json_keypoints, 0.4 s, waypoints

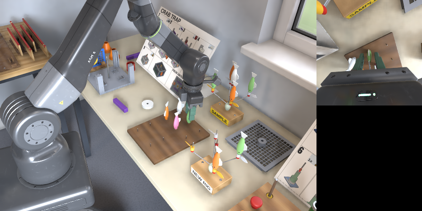R 583 103 826, 0 0 -100, -15 -99 0, 32. Base. Camera 168 -626 1548, 28 72 -64, 93 -36 1
{"arm": {"points": [582.5, 103.7, 946.3, 586.5, 128.7, 826.1, 578.7, 77.6, 826.4]}, "base": [0.0, 0.0, 0.000]}

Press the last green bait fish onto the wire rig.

{"arm": {"points": [581.4, 104.5, 930.4, 585.0, 129.4, 810.2, 577.6, 78.2, 810.5]}, "base": [0.0, -0.1, 0.000]}
